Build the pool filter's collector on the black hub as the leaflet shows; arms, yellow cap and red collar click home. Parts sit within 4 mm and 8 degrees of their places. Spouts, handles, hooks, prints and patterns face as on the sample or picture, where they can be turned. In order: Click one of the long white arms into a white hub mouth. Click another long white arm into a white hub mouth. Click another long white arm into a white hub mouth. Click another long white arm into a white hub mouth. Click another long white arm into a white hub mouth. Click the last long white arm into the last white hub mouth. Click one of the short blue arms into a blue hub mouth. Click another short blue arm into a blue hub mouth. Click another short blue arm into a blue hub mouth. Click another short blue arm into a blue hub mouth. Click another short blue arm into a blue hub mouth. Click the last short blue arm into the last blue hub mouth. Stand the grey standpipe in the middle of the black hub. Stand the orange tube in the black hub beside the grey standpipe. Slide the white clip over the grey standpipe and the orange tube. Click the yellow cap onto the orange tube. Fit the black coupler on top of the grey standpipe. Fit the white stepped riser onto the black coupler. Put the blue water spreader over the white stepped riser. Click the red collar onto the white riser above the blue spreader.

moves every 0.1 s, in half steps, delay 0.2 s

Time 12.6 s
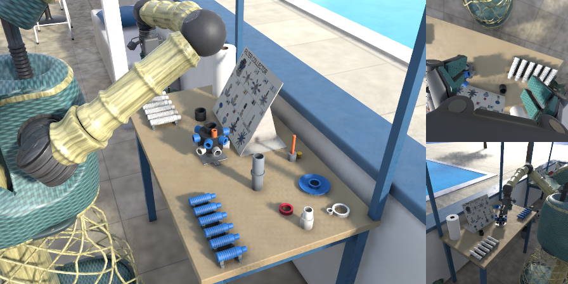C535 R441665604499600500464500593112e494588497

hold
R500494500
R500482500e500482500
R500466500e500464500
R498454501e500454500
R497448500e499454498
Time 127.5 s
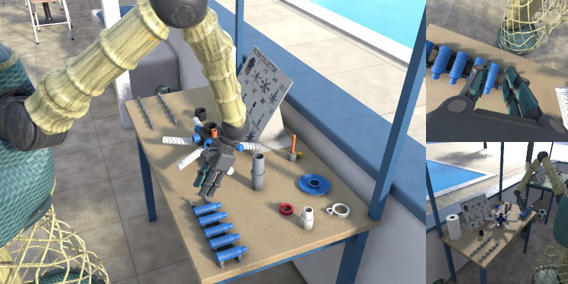C535 R491716493457588482462500593034e484557461

R499502498500500500500e501502507
hold
hold
hold
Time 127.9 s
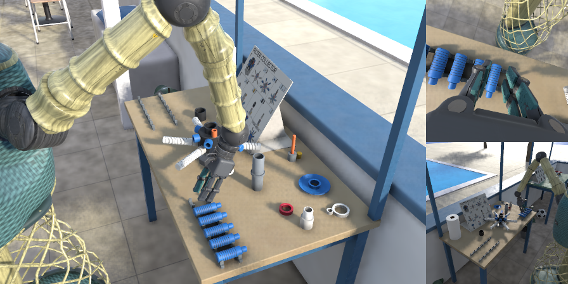C535 R490719493457588482463501593034e485557464

hold
hold
R498498501
hold
hold
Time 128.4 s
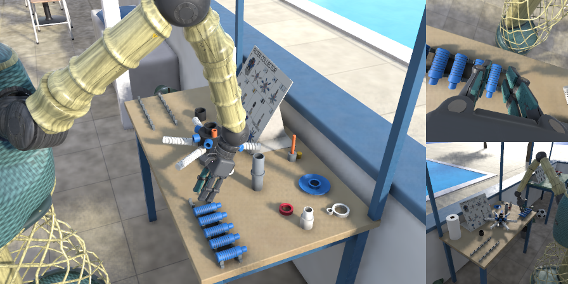C535 R491718493457588482463501593034e485557464

hold
R498508501
R498522501
R498540501
R500552500
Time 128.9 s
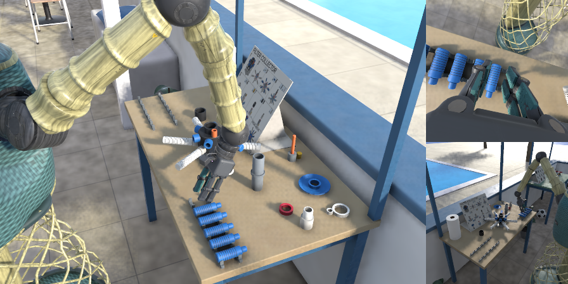C535 R490720493457588482463501593034e486559465

R500554500
R498546501
R498532501e518528503
R499520498
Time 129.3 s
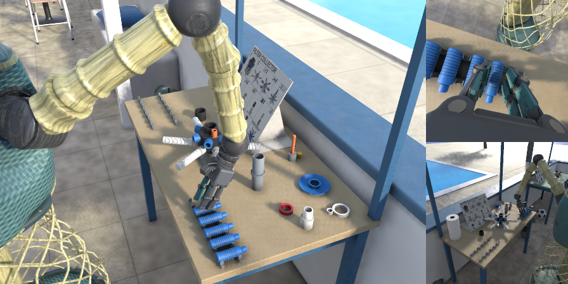C535 R491731493457588482463501593034e492567469

R499508498
R498502501
hold
R498498501500500500467
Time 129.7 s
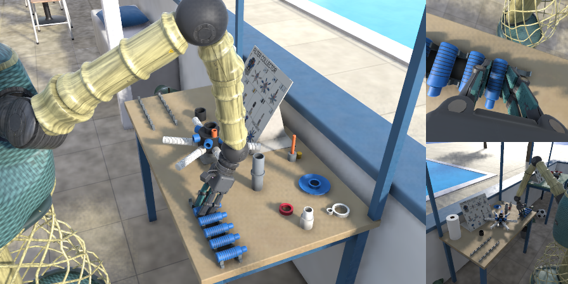C535 R491735493457588482463501593034e494570468

hold
hold
hold
hold
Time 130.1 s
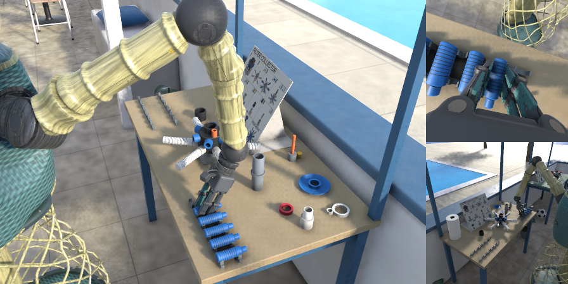C535 R491734493457588482463501593027e494570468

hold
R497490500
R498476501
R500456503500496500500
R502442509500492500500
R507446523500478500500
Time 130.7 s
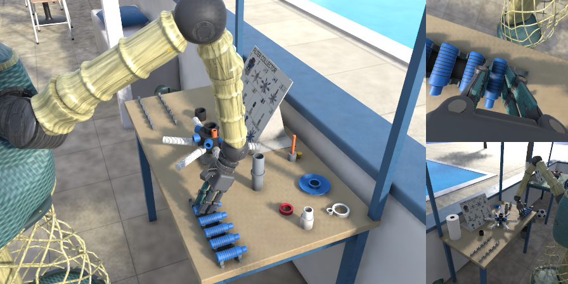C535 R490732493457588482463501593027e493568468

R514460541500462500500e485478534
R523470557499446498500e492488555
R530474567500436500500
R531472574500430500500
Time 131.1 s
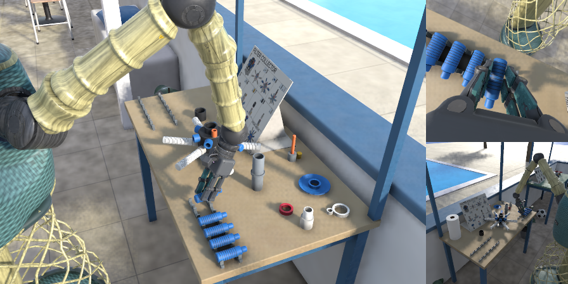C535 R492722498461589476448501586027e487560471

R529470578500426500500
R531470581502424499500e481488567
R533472580502426499500e481490557
R533472577502428499500e480490552
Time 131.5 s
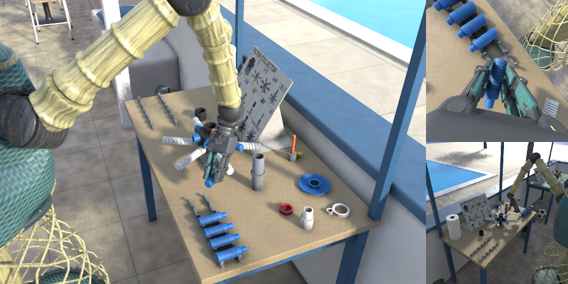C535 R500715516481588457409500542027e484558490

R533472580502426499500e480488547
R530474580500426500500e480490541
R532474579500426500500e479490534
R532476579502424499500e483490526
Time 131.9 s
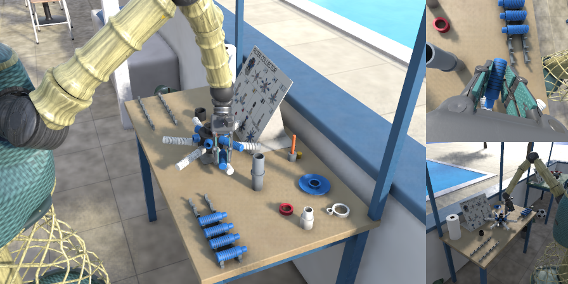C535 R508709534506588454401499487027e480556501

R532476579502426499500e486490518
R533478580502426499500e491494511
R533482580502426499500
R531484581503426500500
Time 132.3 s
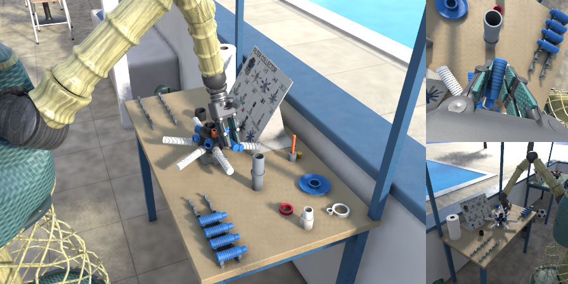C535 R516704551529588464423499436027e477554506

R531486581501424502500e508504493
R531492581500424500500e515512490
R532502579502426499500e519518489
R529512576503430500500e523524490
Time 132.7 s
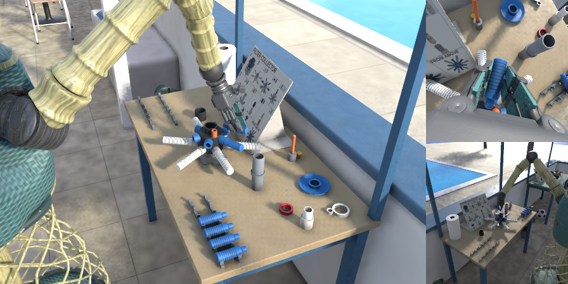C535 R523701570543589484470498405027e478555506

R527518567503436500500e527530492
R519530555503446500500e528534499
R510540542503458500500e527536506
R501550523501474502500e522534513
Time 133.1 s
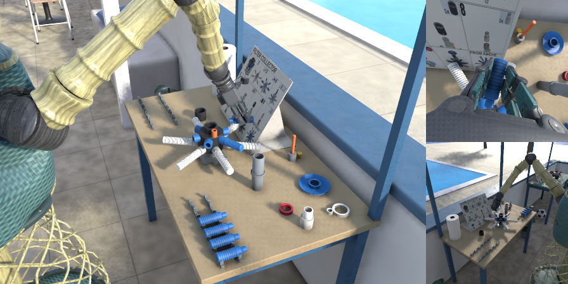C535 R529704585545589507520498402027e483561506

R495550507501488502500e514530517
R492540499e511522512
R492524497
R495510497500500500500
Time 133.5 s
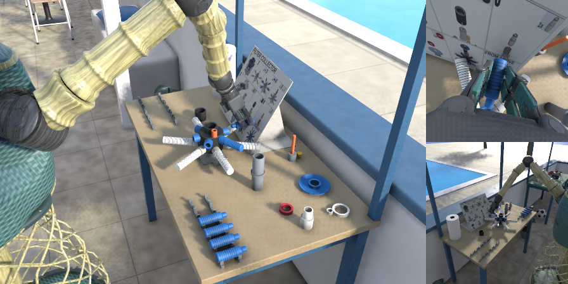C535 R529714590542589515536498407027e486567508

hold
hold
hold
hold
R492500497
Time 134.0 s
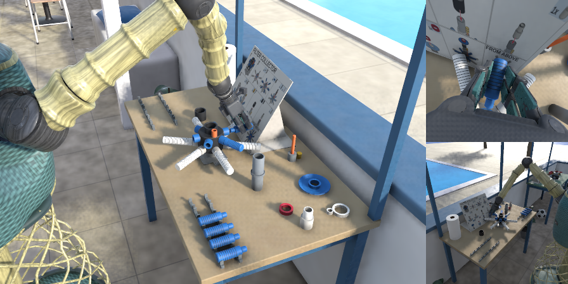C535 R528717590542589515537498407027e487569510

R483500493
R478498490
R476498491
R476500491
R475500490
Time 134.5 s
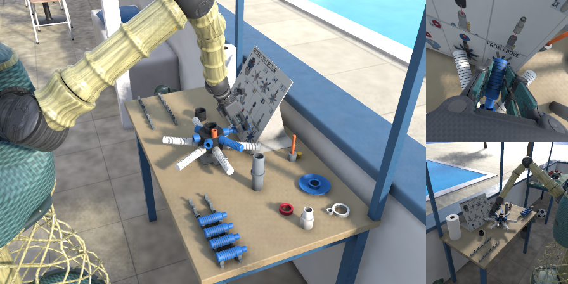C535 R526717588542589515537499407027e487568509

R478500490
R483500493
R483500493e503500492
Re505502493
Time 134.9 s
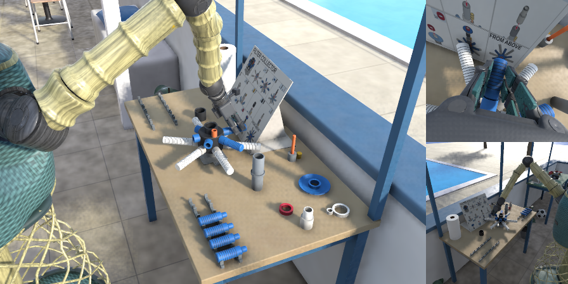C535 R522717587543589516537499407027e486566509

hold
hold
hold
R492500497
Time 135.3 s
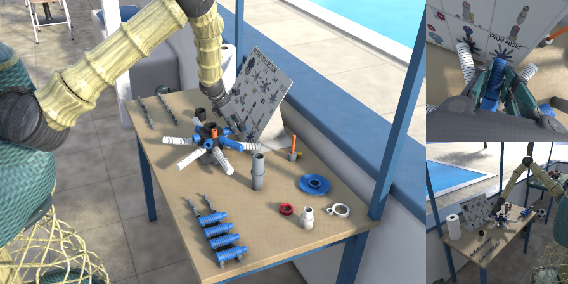C535 R522717587543589516537499407027e486566508

R500500500
R502500499
hold
hold
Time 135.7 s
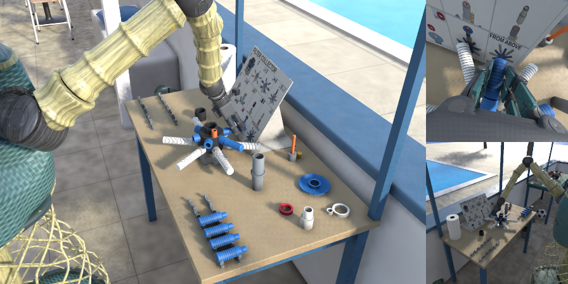C535 R522717587543589516537499407027e486567508

hold
hold
R500500500500500500510
R500498500
hold
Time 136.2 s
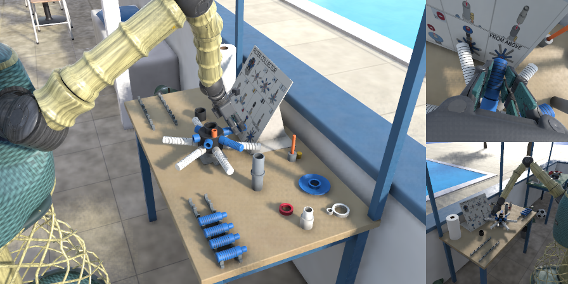C535 R522717587543589516537499407027e486567509

R497496500
R497488500
R498478501
R498460501
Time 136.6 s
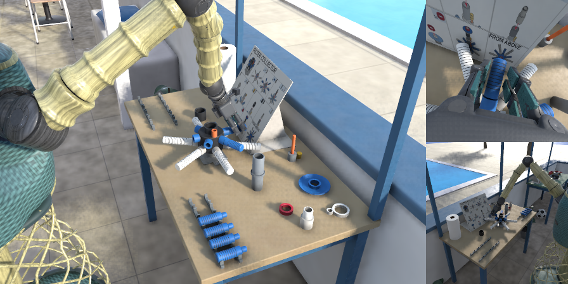C535 R522716587543589516537499407038e486566508

R498446501e483468475
R497438500498500507500e485468465
R497438500495500512500e493476458
R498440501492500518500e508492448
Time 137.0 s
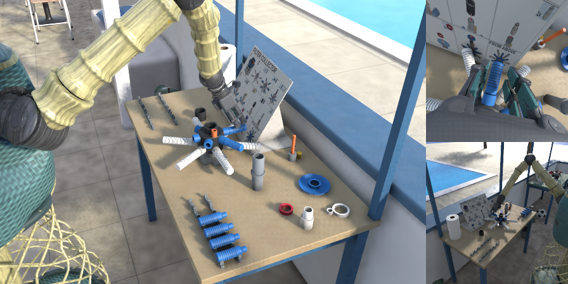C535 R521707587542589515537499407038e483561505

R500448500490500525500
R500448500488500529500
R497446500488500532500
R494450500488500529500
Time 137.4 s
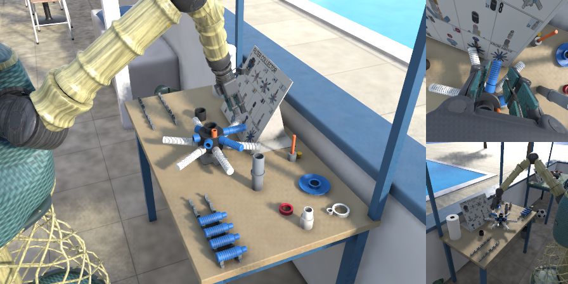C535 R521695587528596510537499407038e485559494

R497456500488500526500
R497464500492500521500
R497472500493500517500
R500480500495500510500
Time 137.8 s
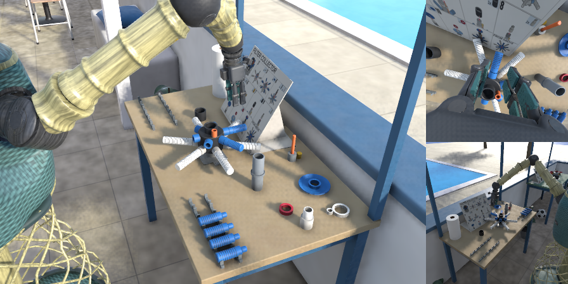C535 R520684587506600501537499407038e491566484

R498488501497500505500
hold
hold
hold
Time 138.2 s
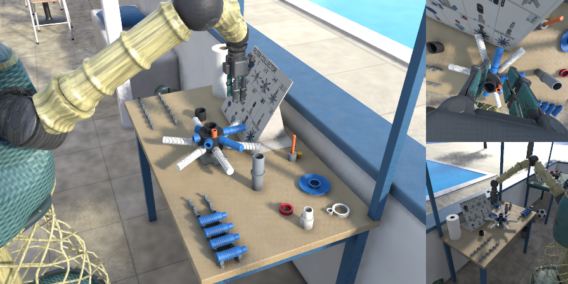C535 R520680587500600499537499407038e492567484

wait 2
B501500496
B504500484
B508500467
R503500495 B511500452
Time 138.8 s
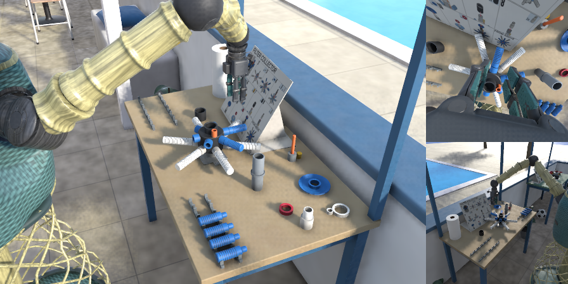C535 R521681586500600498536498407038e492567482

R503500495501502502500 B513499441
R500498494 B515499434
R499498498500500500500 B516499433
B515499436
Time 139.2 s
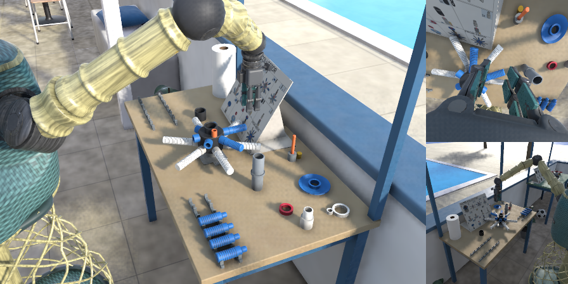C535 R537681558500600499521499402038e492567458

B513499444
B510499456
B506500473
R497498505 B503500489
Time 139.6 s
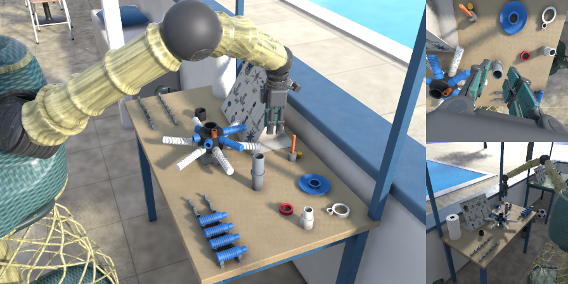C535 R549681527499600499505499400038e489567439

R495498510
hold
hold
hold
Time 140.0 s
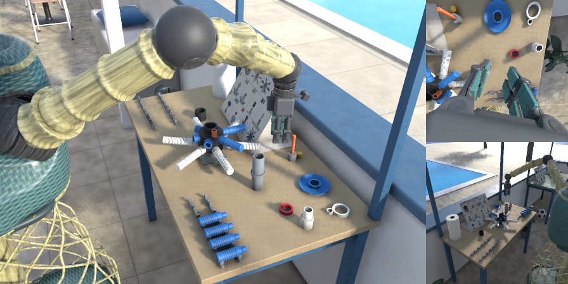C535 R552681518499600499500499400038e487567433

hold
hold
hold
R500498500
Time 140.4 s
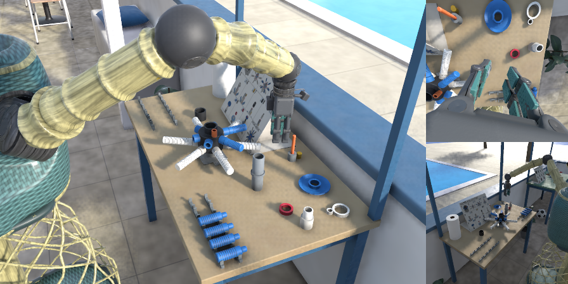C535 R552681518499600499500499400038e487567433

hold
R497500500500502500500
R493502498500506500500
R488504495500514497500
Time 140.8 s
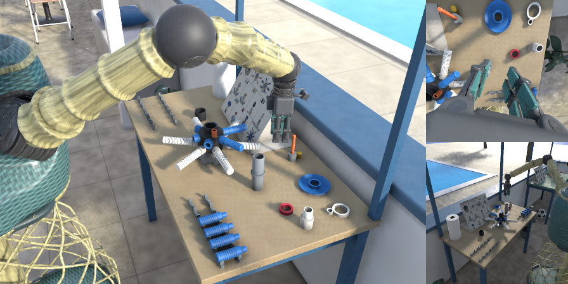C535 R552681518500600499500499400038e487567433

R479510489500528494500
R471514483499542493500
R460520476498554491500
R454524471496564490500
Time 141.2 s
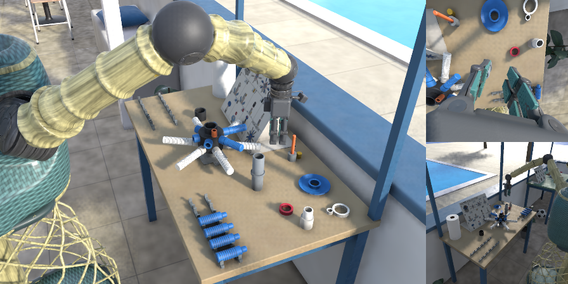C535 R548683516502600499484499401038e484562434

R448528468494570490500e463442549
R448528468492574491500e463444567
R447530467492576491500e463446583
R447530467491574492500e466452591
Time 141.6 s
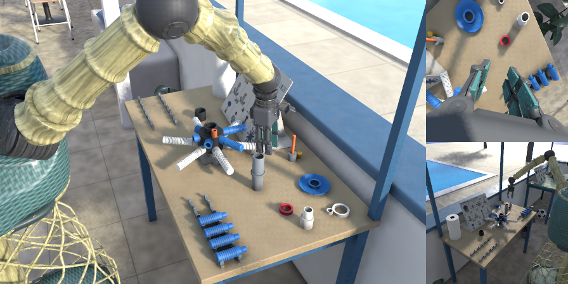C535 R540687511508600494445499416038e478553440

R446530465488574495500e472464596
R447528467486574496500e477476592
R448530465486576496500
R448530465486574499500
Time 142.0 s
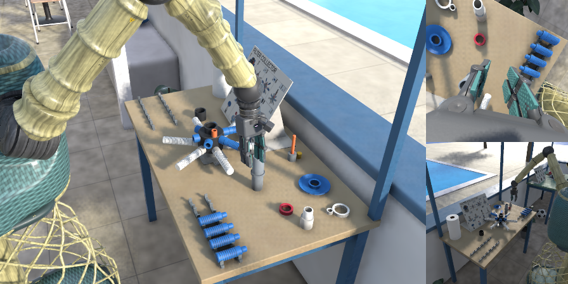C535 R527695502507598480406499466038e470542464

R447528467486574502500
R446530465487576503500
R446530465488576505500
R447528467488574508500e519520513
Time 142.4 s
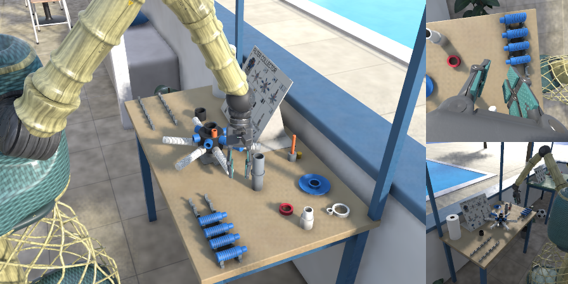C535 R515701495493595470402500522038e469542479

R448528468489572509500e524522497
R448528468489570509500e526522488
R452526473492564509500e525522480
R459526477495554510500e526522475
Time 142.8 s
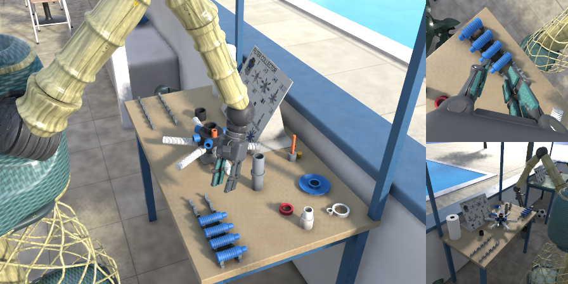C535 R503708487472592472429500570038e473546479

R469534482497540508500e530528479
R481540487497528505500e531530486
R490534495498516501500e523526496
R496522498
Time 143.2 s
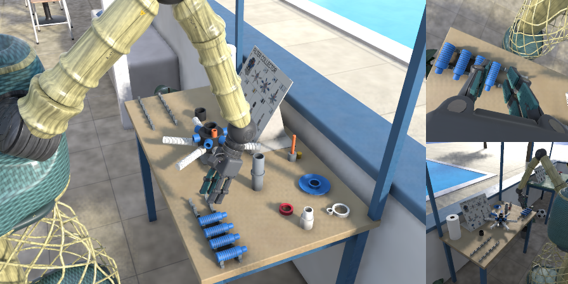C535 R496713483459589480457500590038e477550476

R497508500500500500500
hold
hold
hold
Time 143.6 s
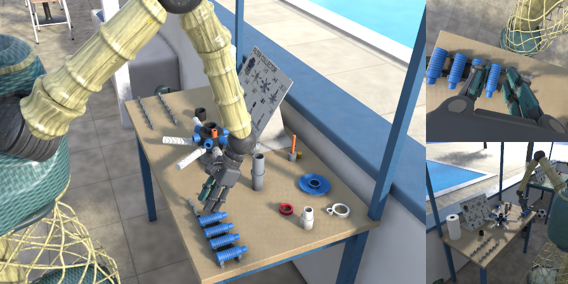C535 R495719482457588482464501593038e481554475

hold
R498508501
R498520501
R500540500
R502554499
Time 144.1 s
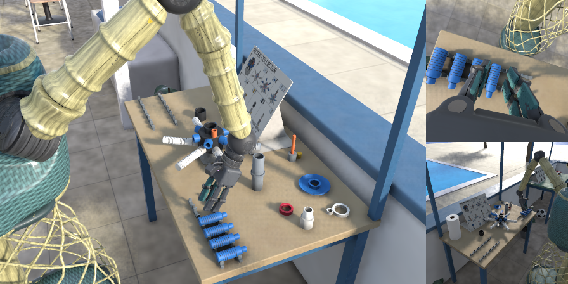C535 R494720482457588482463501593038e482556476

R500554500
R500546500
R498532501
R498520501
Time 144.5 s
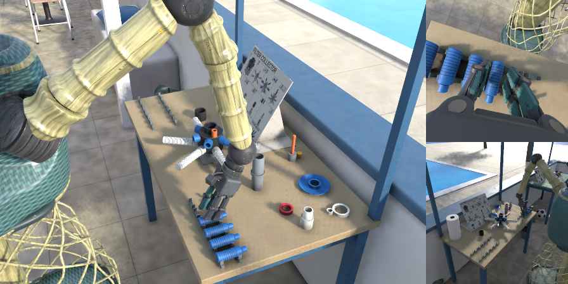C535 R495731482456588482463501593038e489565479

R500508500
hold
R498500501
R498500501500500500463
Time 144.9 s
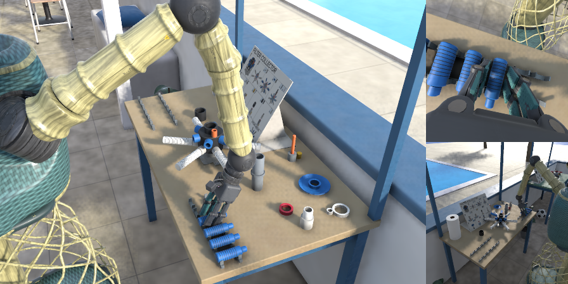C535 R495735482456588482463501593038e490567479

hold
hold
hold
hold
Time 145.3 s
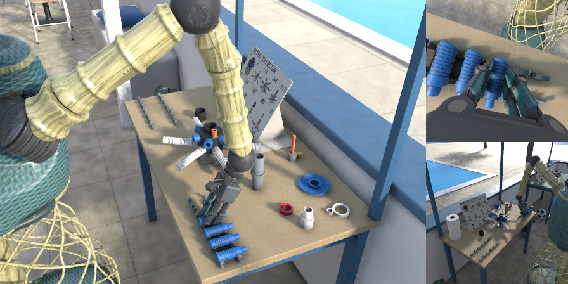C535 R495735482456588482463501593028e490567479

hold
R498488501
R498476501
R498456504500502500500
R499442514500506500500
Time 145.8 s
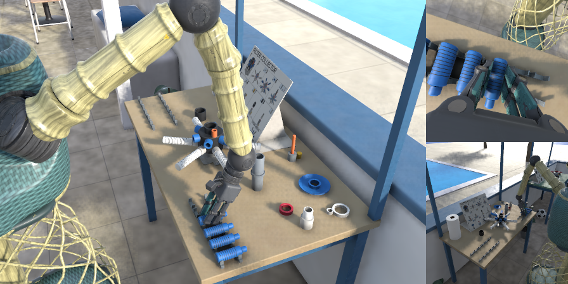C535 R495733482457588482463501593028e489565479

R500442537500516500500
R502450560500526500500
R504454587500538500500
R504454608501548502500
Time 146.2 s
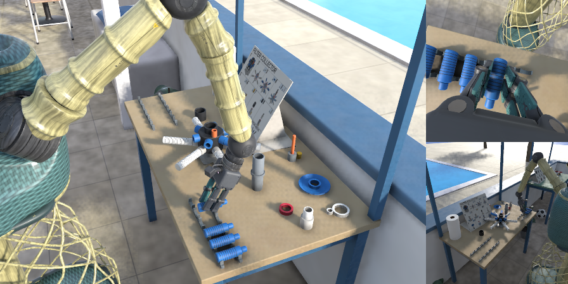C535 R495721490455589487474501597028e482556478

R502452615501552502500
R502450621501554502500
R503452619503554500500
R505454621503556500500
